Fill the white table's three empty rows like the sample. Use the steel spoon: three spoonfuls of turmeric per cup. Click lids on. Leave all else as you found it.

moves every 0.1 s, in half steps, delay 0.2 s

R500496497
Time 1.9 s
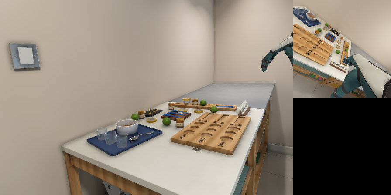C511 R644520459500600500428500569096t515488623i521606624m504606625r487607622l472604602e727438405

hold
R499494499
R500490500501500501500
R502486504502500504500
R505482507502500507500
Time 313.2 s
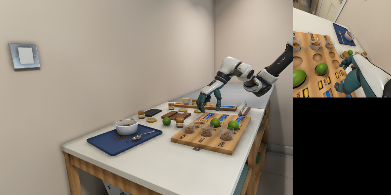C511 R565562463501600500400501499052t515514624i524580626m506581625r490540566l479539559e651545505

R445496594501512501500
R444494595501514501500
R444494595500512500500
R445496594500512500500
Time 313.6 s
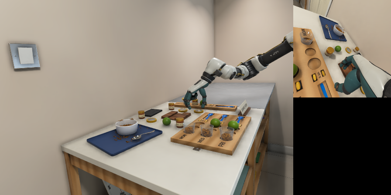C511 R554562483500600500400500507052t515514624i524580626m506581625r490540566l478539560e646524526

R447496595501512501500
R447496595500514503500
R450496598500516503500
R456496601501520501500
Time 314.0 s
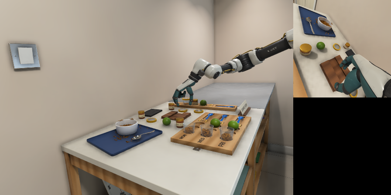C511 R542562503500600500401500516052t515514624i524580626m506581625r490540566l478539560e643512530

R466496602501526501500
R477498599500532500500
R487498597500536500500
R492500594503540500500
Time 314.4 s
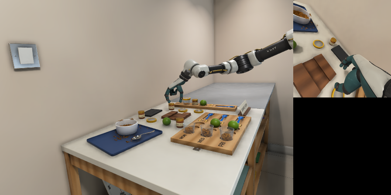C511 R533562527500600499406500534052t515514624i524580626m506581625r490540566l478539560e638515526

R496508584503538500500
R500520565501530501500
R500526547501522501500
R502518521
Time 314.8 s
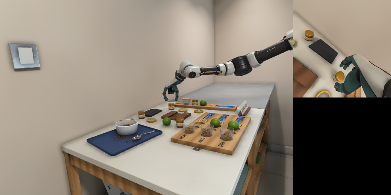C511 R531563543500600499416501555052t515514624i524580626m506581625r490540566l478539560e634516521

hold
hold
hold
hold
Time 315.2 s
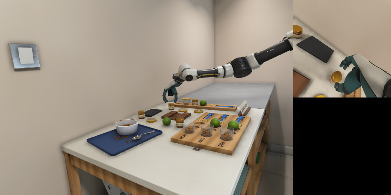C511 R531567547500600500420500561052t515514624i524580626m506581625r490540566l478539560e631518516

hold
R506494497
hold
hold
hold
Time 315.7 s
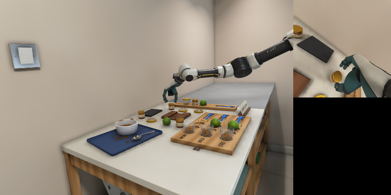C511 R531567547500600500420500561052t515514624i524580626m506581625r490540566l478539560e632518516

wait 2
R507508495
R510518493
R508526494
R506520497
R504512498
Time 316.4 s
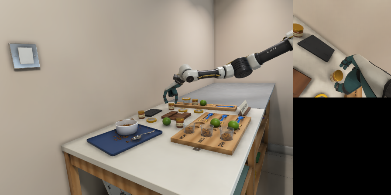C511 R532569546500600500420500560052t515514624i524580626m506581625r490540566l478539560e632520516

R504502498
hold
Rt500506500i499493500m500494500
Rt500512500i499487500m500488500
